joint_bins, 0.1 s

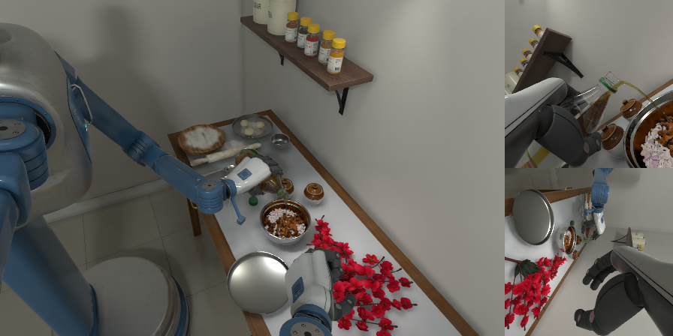R joints 75 101 -93 103 158 -40 -153, 616 -619 290, 82 2 -57, -2 100 0, 54, tips 21 29 177, 33 104 178, 9 104 177, -14 57 94, -30 55 85. L joints 29 -1 -68 91 -53 -92 72, 710 -126 126, 63 28 -73, -72 -14 -68, 26, tips 26 -44 172, 29 -97 175, 6 -85 177, -17 -97 172, -39 -112 155. Torso joints 453. Camera 297 -862 958, 31 67 -67, 91 -41 0

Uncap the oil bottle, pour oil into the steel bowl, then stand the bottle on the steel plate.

128 128 128 128 128 128 128 102 128 128 128 128 128 128 128 128 128 128 128 128 128 128 128 128 128 128 128 128 128 128 22 128 128 128 128 128 128 128 128 128 128 128 128 128 128 128 128
